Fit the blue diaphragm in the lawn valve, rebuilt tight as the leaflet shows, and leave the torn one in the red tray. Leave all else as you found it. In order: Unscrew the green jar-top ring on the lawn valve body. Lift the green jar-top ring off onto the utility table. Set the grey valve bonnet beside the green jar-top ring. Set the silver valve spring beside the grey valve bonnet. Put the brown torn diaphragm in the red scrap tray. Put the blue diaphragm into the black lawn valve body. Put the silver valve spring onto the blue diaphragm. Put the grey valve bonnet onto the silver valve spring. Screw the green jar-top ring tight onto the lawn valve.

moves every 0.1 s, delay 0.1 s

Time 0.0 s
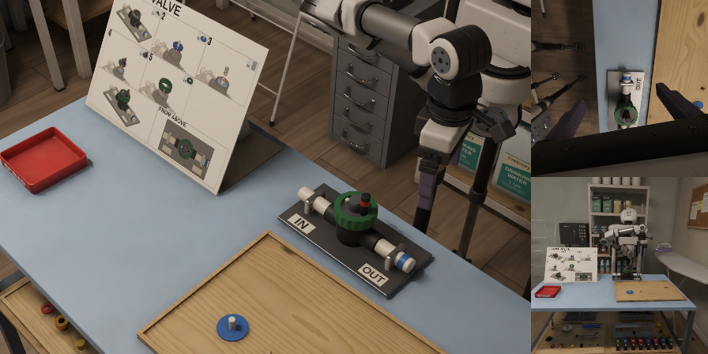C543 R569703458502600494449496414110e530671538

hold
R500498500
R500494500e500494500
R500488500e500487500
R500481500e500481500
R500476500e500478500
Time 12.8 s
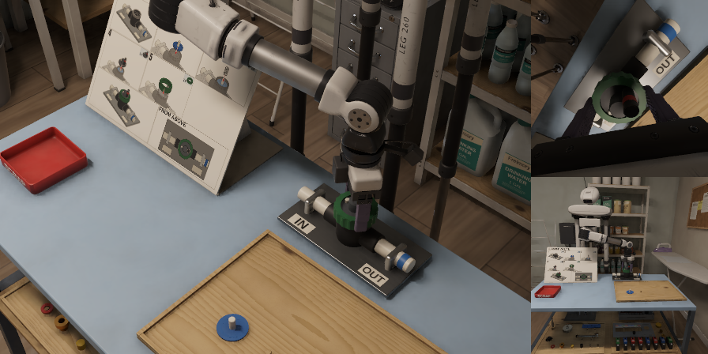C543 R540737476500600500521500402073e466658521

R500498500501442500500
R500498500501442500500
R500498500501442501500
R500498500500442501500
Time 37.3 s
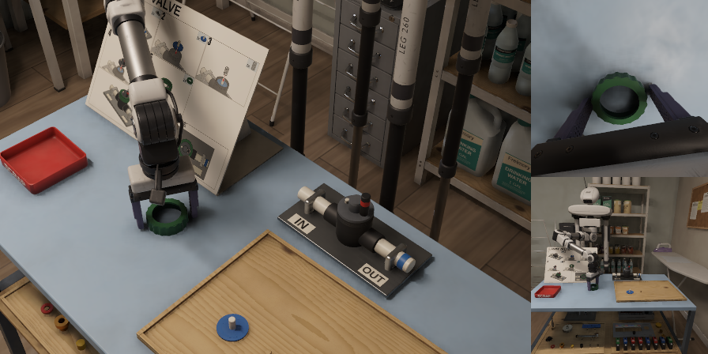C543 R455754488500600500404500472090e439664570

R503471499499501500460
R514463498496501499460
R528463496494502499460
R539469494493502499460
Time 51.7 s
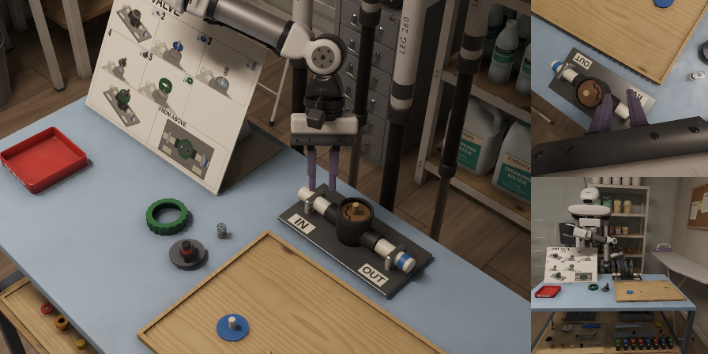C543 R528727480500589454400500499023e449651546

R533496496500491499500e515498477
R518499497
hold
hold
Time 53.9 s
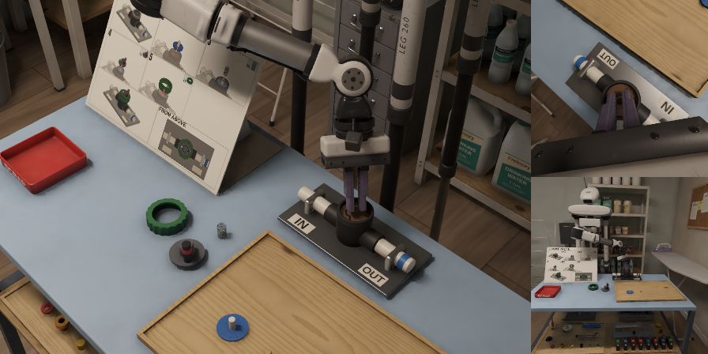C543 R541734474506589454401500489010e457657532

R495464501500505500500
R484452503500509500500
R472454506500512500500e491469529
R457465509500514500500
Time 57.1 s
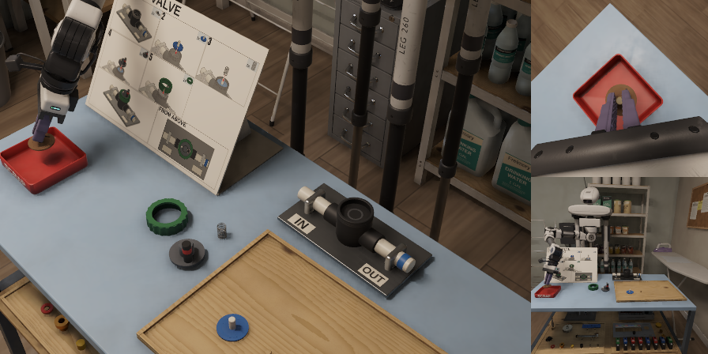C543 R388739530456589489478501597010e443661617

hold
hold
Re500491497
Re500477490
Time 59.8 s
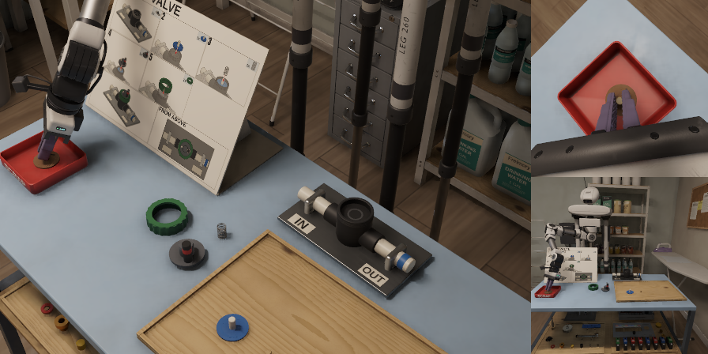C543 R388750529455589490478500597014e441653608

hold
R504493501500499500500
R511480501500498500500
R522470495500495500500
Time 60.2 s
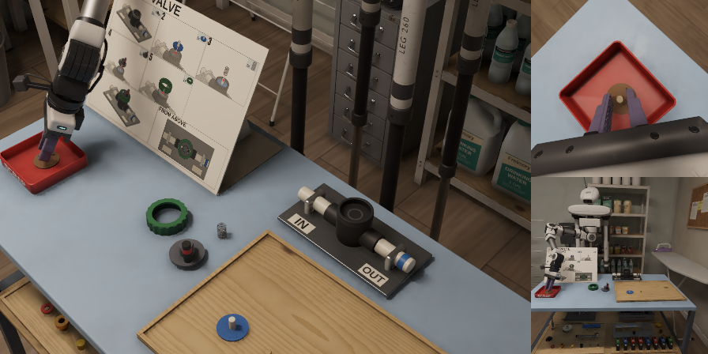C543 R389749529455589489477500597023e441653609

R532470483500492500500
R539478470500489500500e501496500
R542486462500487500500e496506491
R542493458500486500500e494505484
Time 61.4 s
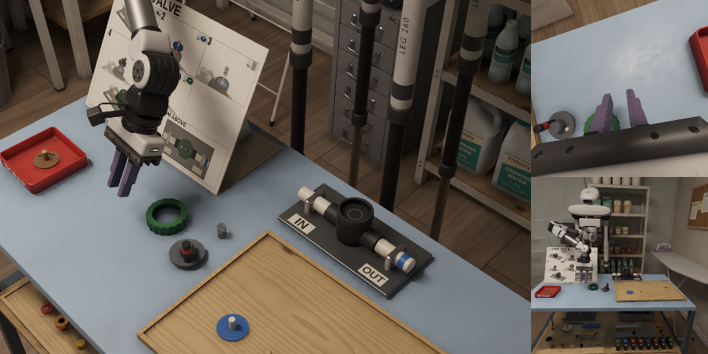C543 R436736486465588469433500574023e440649587

R541499455499487500500
R541499455500486500500e503504460
R541499455500487500500e506503457
R542499456500487500500e508504458
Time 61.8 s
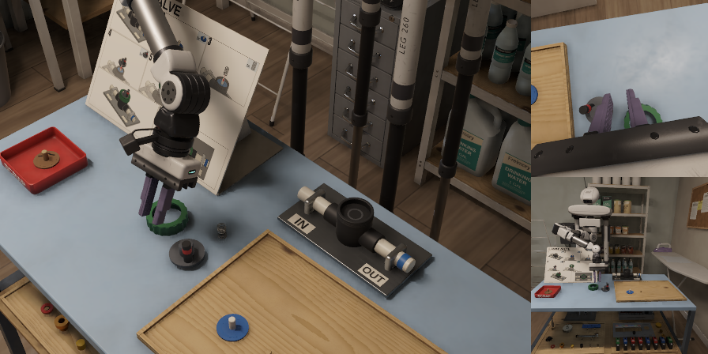C543 R453736468472588463421500561023e440651571

R542499456499487500500e510507458
R541499456499486500500
R541500455500486500500
R541502455500487500500
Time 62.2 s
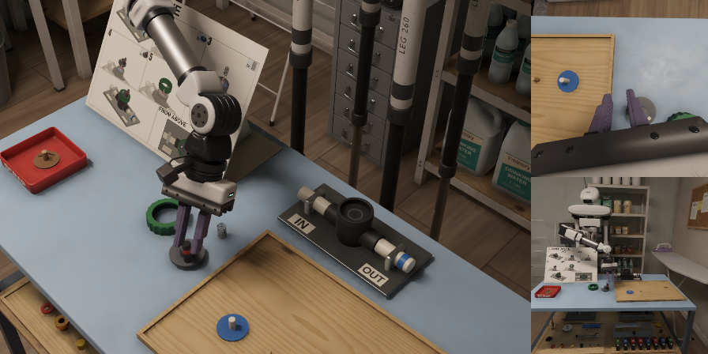C543 R470735451479588458411500545023e445654554

R540503455499487500500
R535507458499488500500
R527511464500489500500
R516512475500492500500
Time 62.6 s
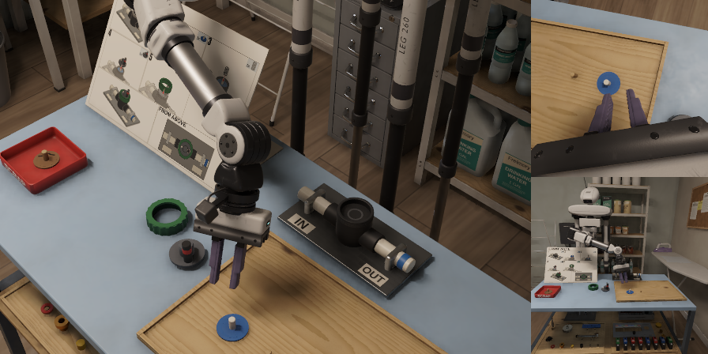C543 R486737434486588455404500529023e452659538

R506507488
hold
hold
hold
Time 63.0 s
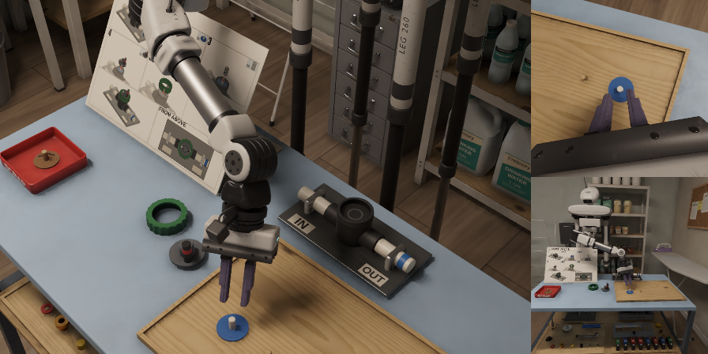C543 R488740429489588454403500524023e455662532

R499509496
R497517491
R497522489
R497519489
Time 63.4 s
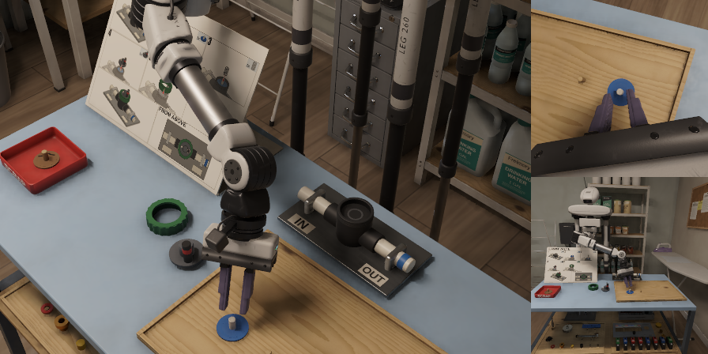C543 R488744427489588454403500524023e456664531

R498512494
R499505498
hold
R500500500500500500477
hold
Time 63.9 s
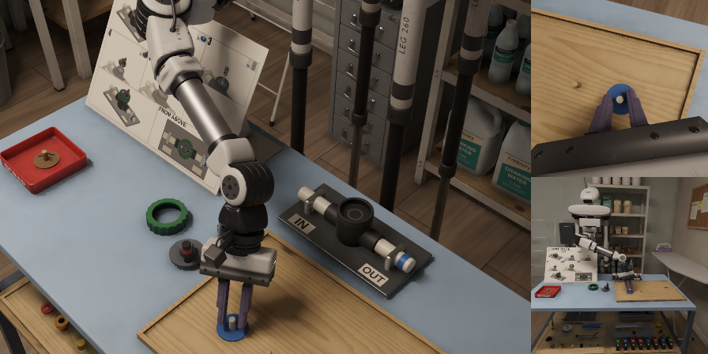C543 R487749425489588454403500524023e457668529

hold
hold
hold
hold
hold
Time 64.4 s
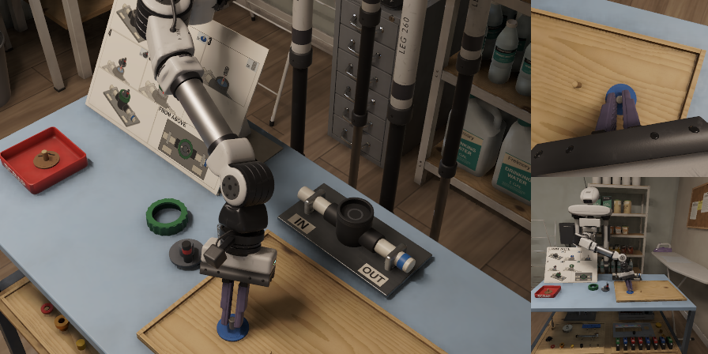C543 R487748425489588454403500524010e458668529

hold
R502486501500499500500e499487503
R505473505500498500500
R517467515500496500500
R529474526500494500500
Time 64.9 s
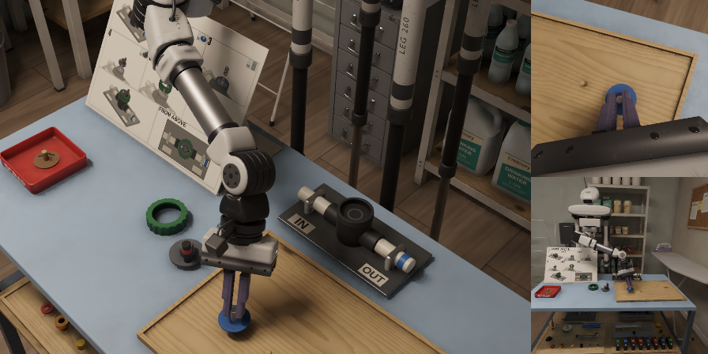C543 R488742426489588454403500522010e457664530

R538480534500493500500
R541485537500492500500
R542487538501492500500
R543489538501492500500
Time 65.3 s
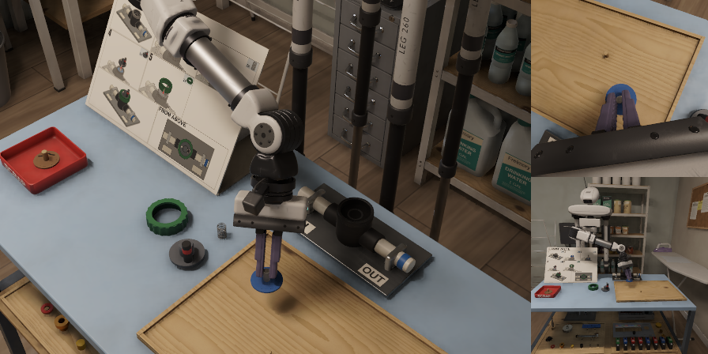C543 R503734440494588452401500512010e454656535

R542489538501492500500
R543489538500492499500e501487504
R543489538500492499500e504485501
R543490539500493500500e505488498
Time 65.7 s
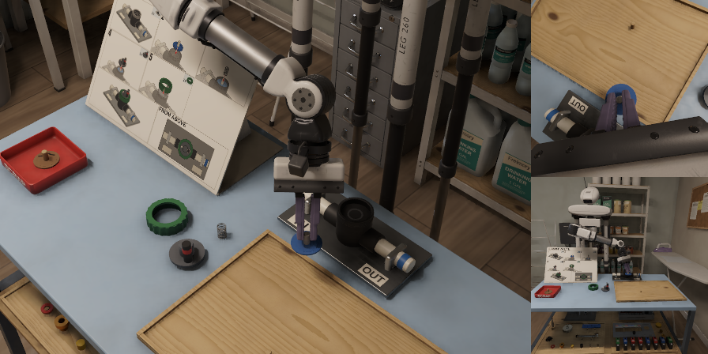C543 R520729455499588452400500501010e454651537

R543493539501492500500e507492494
R542497537501492500500
R533504529500494500500
R523510520500496500500
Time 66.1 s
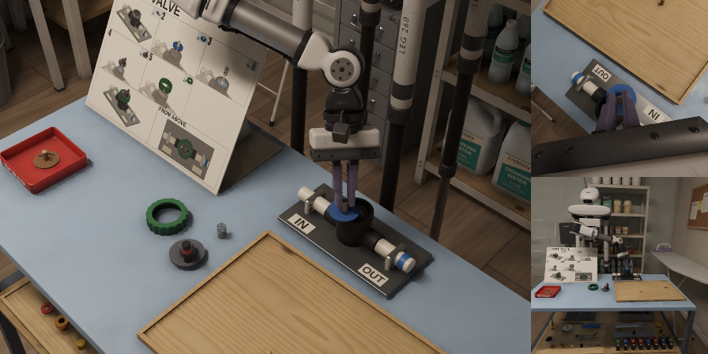C543 R536726471504588453400500491010e456647536

R511510510
hold
hold
hold
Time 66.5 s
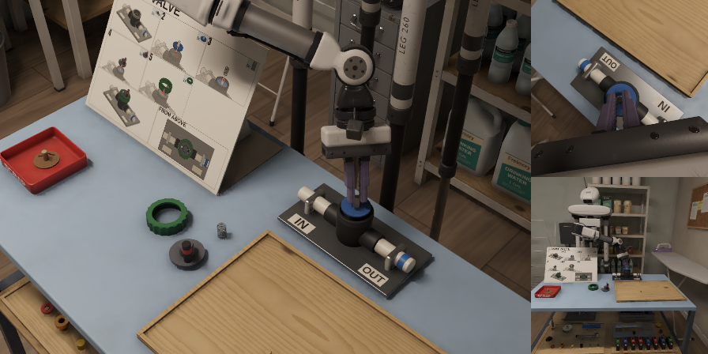C543 R540729475505588453401500488010e458649533

R500505500
R500510500
R500513500
R500512500
R500509500
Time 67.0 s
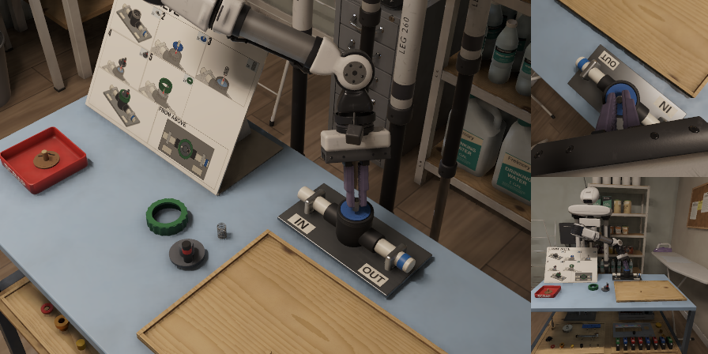C543 R540732475505588453401500488010e458651532

hold
hold
R500503500500499500513
hold
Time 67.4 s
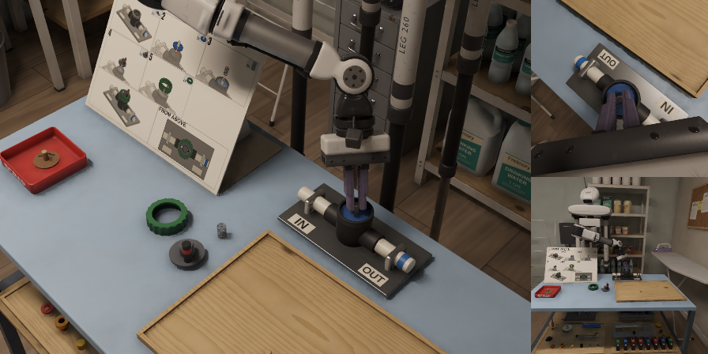C543 R541734475505588453401500488010e458653531

R500503500501500500500
R500501499
R500497500
R499486503500501500500
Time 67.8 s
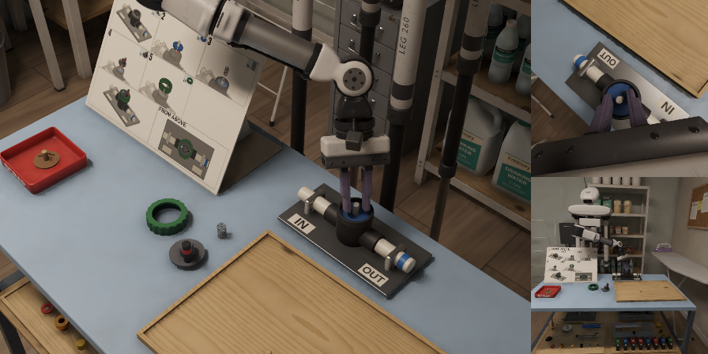C543 R541735475506588453401500488023e458653531

R495476506500502500508
R482478508500505500500e491481521
R468488508500508500500
R456501506500511500500
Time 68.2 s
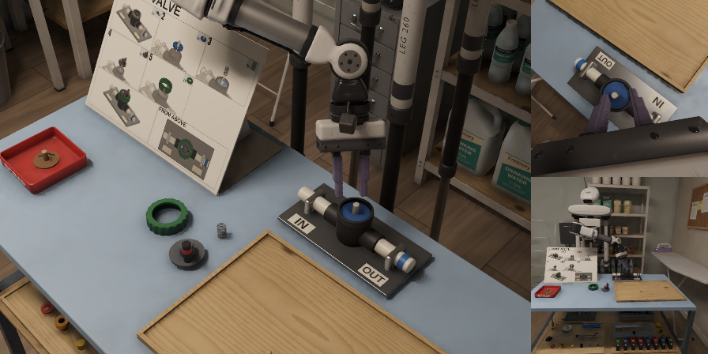C543 R536727477503588453400500493031e456648536

R450509506501513500500
R446514506501513500500
R445514506501513500500e483504537
R446515506500513500500e486504535
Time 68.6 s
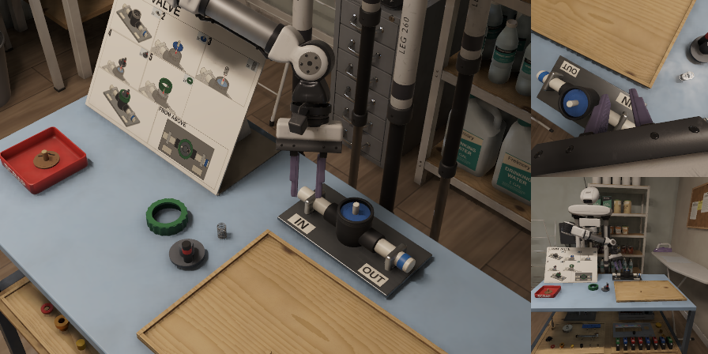C543 R516731479496589454400500510031e448648549

R446515505500514500500e488504533
R446516506501514500500e490506530
R448516505501513500500e491507528
R455516503500511500500e495508519
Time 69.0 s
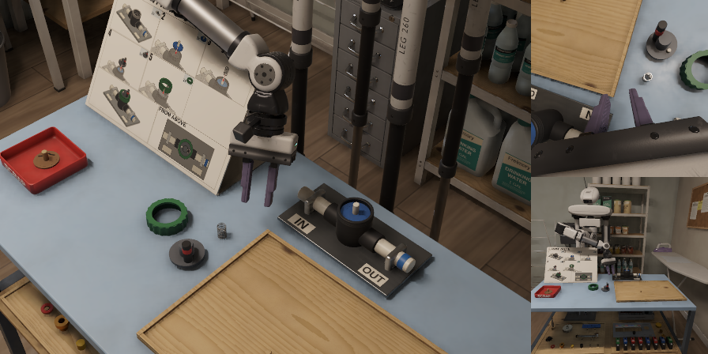C543 R494737481487589456404500529031e442650563

R466516501500509500500e496509512
R481510500500506500500
hold
R499500500
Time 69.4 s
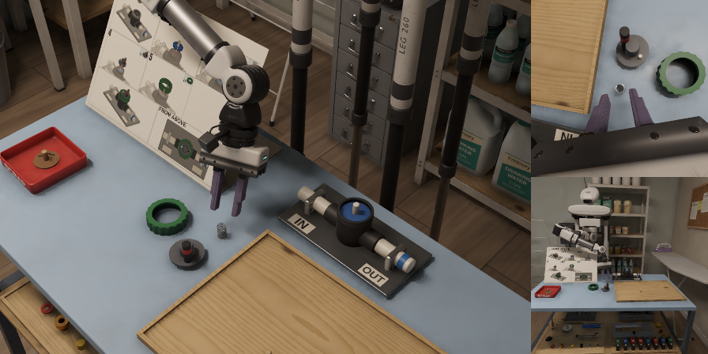C543 R483742481483589458408501539031e440653569

hold
hold
R498509495
R496518491
R495523490
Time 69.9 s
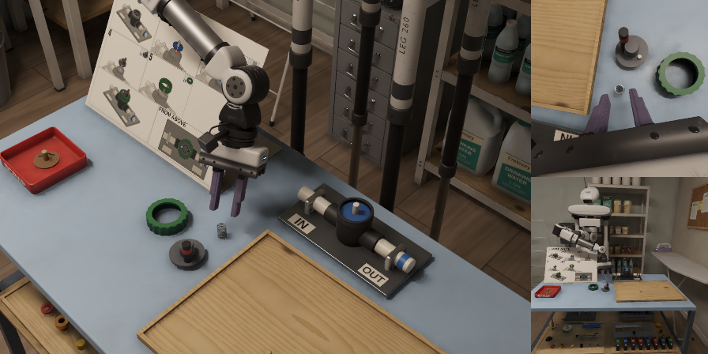C543 R482743480483589458408500539031e440654569

R496520491
R497512495
hold
hold
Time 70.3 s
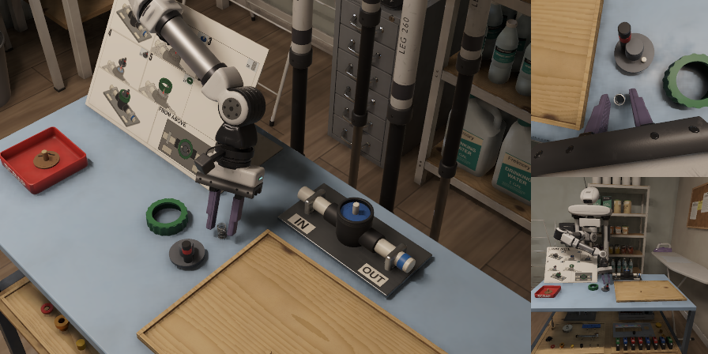C543 R481751477483589458408500539031e440660565

R500500500500500500469
hold
hold
hold
hold
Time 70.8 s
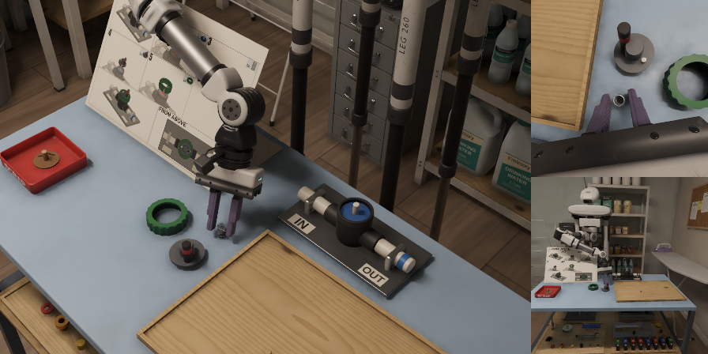C543 R481751477483589458408500539020e440660565

hold
hold
hold
R503486499500498500500
R508472499500496500500
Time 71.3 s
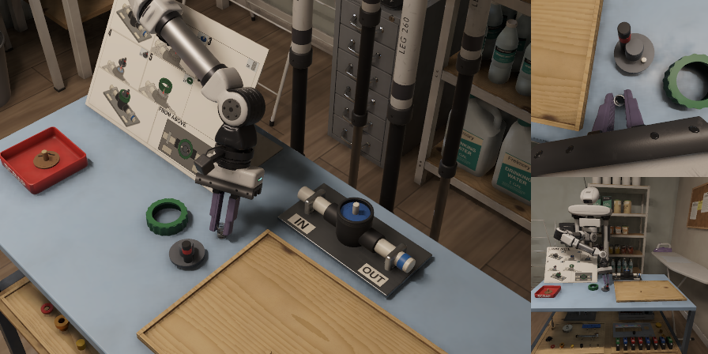C543 R481751477483589458408500539016e440660565

R522465498500493500500e506473496
R538470498500490500500
R551476496500487500500
R555480497501486500500
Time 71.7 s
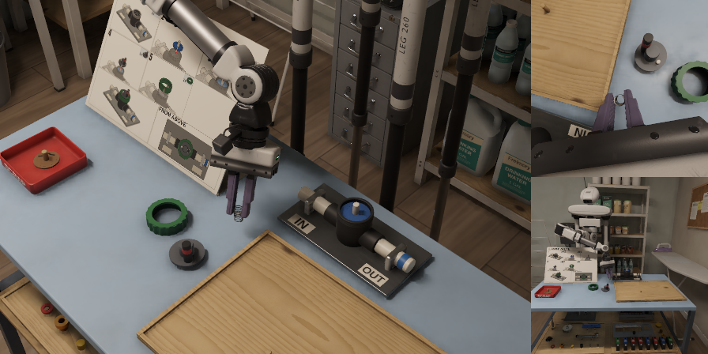C543 R491738476487589456404500528016e442652564

R556482497501487500500
R556483497500487500500e514490468
R557484497500487500500e515491467
R557484497500486500500e518492466
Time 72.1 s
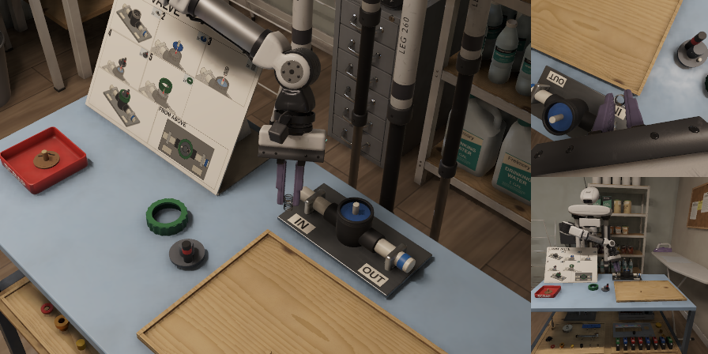C543 R514731476495589455401500510016e447648552

R556485496500487499500e520495466
R553488497500487499500
R541494498500490500500
R528500499500493500500
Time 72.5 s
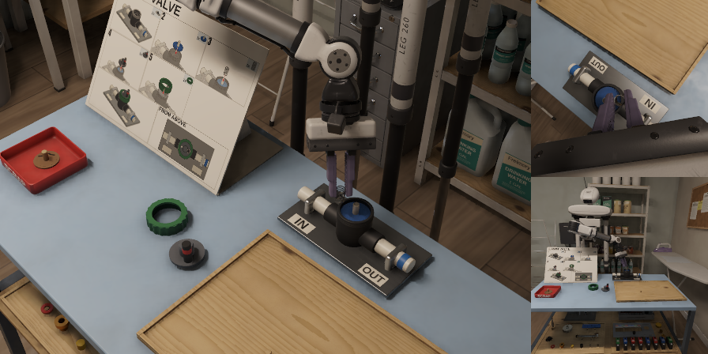C543 R535725475504589455400500492016e455645539

R513502499
R505502499
hold
R500500500
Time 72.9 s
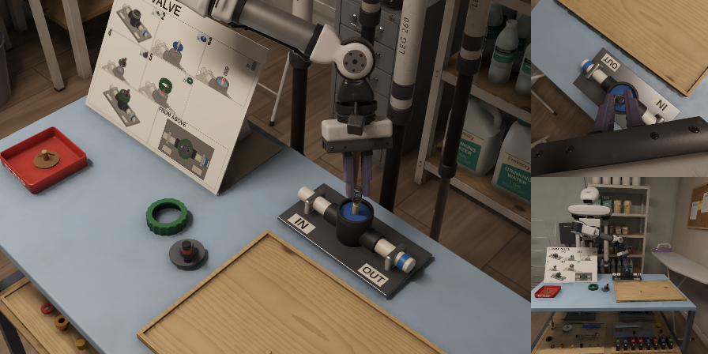C543 R541726475506589455401500488016e458646534

hold
R500502501
R500507501
R500511501
R500514500
R500514500
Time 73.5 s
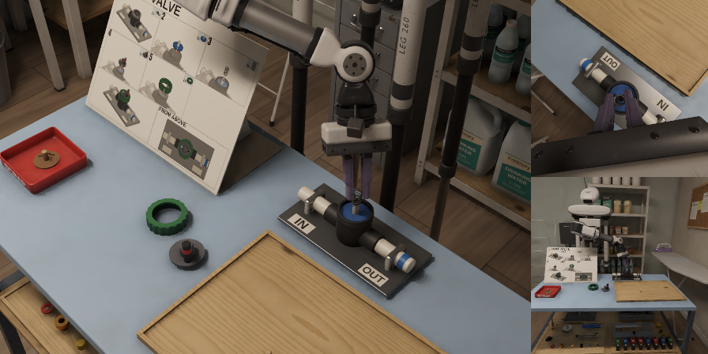C543 R541728475506589455401500488016e458648533

R500514500
R500511500
hold
hold
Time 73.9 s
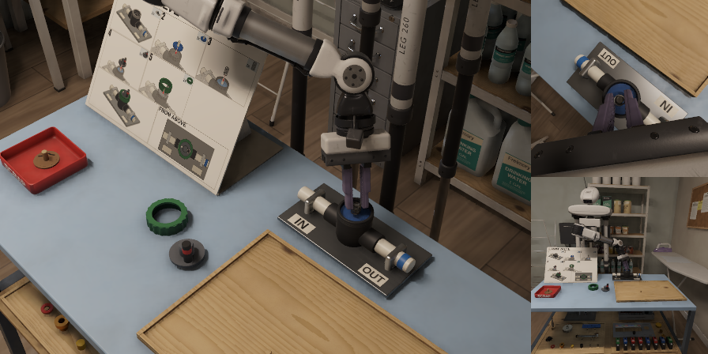C543 R541733475506589455401500488016e458651531

R499502500500500500515
hold
hold
hold
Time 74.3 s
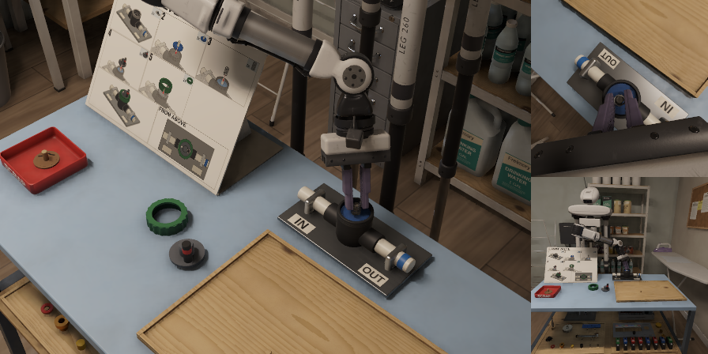C543 R541733475506589455401500488023e458651532

hold
hold
R500497500
R500486500
R496475499500502500500e500481508
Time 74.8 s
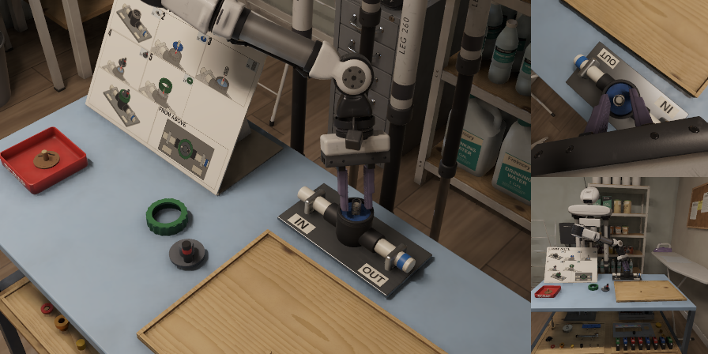C543 R541733475506589455401500488031e458651532

R483475497500505500500
R468483495500509500500
R453495494500511500500
R446502493500513500500
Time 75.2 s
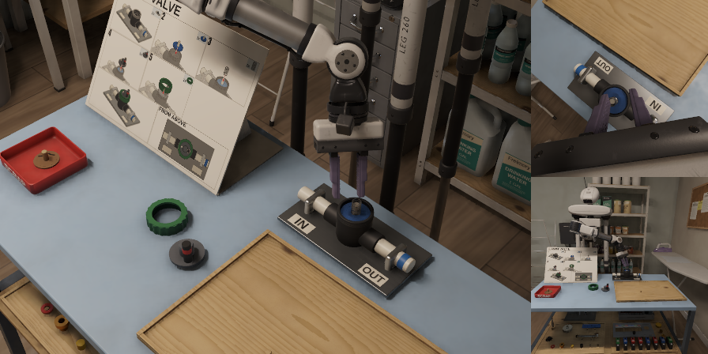C543 R534725474503589454400500494031e456645537

R443506493500514500500
R443507494500514500500
R443508494500513500500e488500528
R443509494500513500500
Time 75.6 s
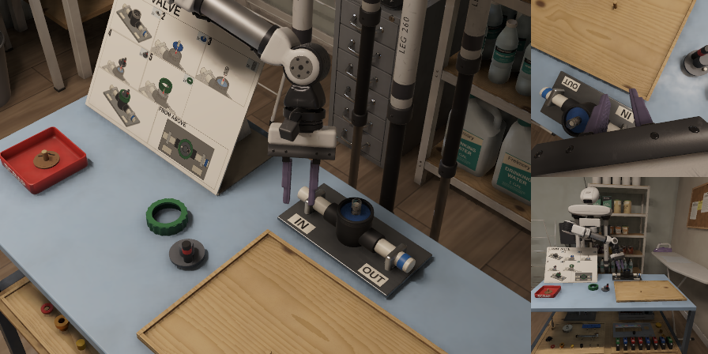C543 R512726470495589455401501513031e448646550

R443508494500514501500
R443508494500514501500
R444508493500514500500
R445510493500513500500
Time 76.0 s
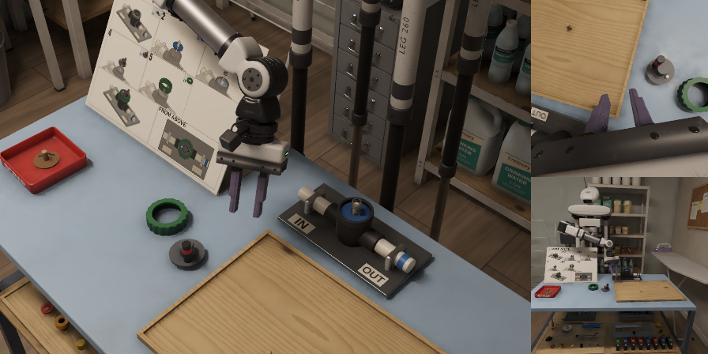C543 R489730468486589457405500531031e444647559

R453512493500511500500
R463512494500509501500
R479508496500506501500
hold
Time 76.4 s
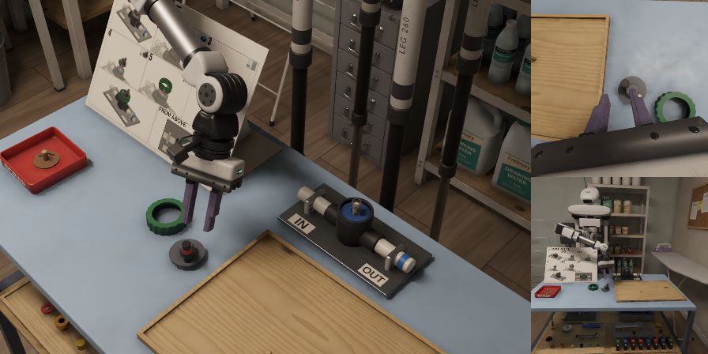C543 R470734465480589460411500546031e442651562

hold
hold
hold
R498509496
